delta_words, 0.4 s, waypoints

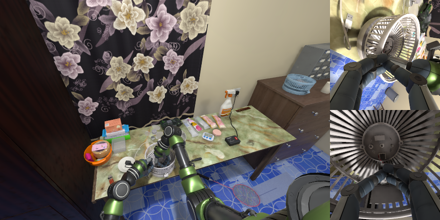R -10 770 467, 7 99 -14, 93 -1 36, 0, tips 0 -6 144, 12 5 146, -12 8 146. L -78 708 432, 37 71 61, 37 -71 60, 0, tips 0 4 145, 12 -4 146, -12 -4 146. Camera 1554, 0 61 80, 100 0 0

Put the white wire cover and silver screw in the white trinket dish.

R up 10t500503500i500497499m500495499 L down 1 open 1t500497500i500500500m500500500
